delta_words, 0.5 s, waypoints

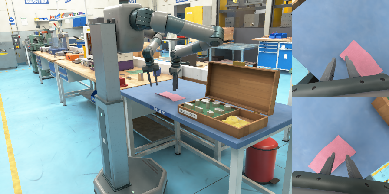R 195 484 1744, -4 100 5, -35 3 -94, 41. L 40 475 1873, 14 98 16, 99 -13 -7, 36. Base. Camera 566, -2 30 96, 100 5 0

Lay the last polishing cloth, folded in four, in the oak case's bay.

R right 31 down 4 away 38 tipnear 1 ccw 25 tipleft 3 open 12 L right 8 down 1 near 10 tipaway 7 cw 25 tipleft 1 open 9 B500500500
